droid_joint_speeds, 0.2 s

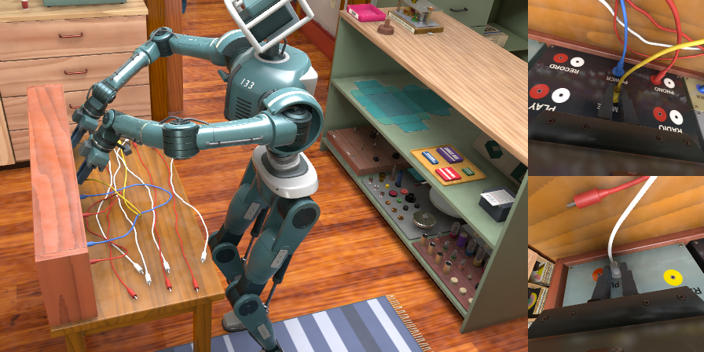R joints 80 54 -99 92 54 -50 54, 599 -302 931, 57 -1 -82, 1 100 -1, 17. L joints 95 9 -109 80 -117 64 -98, 599 -3 991, 57 -1 -82, 1 100 0, 11. Torso joints 451. Base. Camera 618 1391 1979, -32 -75 -58, -94 35 7

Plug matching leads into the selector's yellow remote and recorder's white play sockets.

[0.00, -0.01, 0.00, -0.01, 0.01, 0.00, -0.01, 0.76, 0.00, -0.01, -0.01, -0.02, 0.00, 0.00, -0.01, 0.76, 0.000, -0.002, 0.000, 0.00]
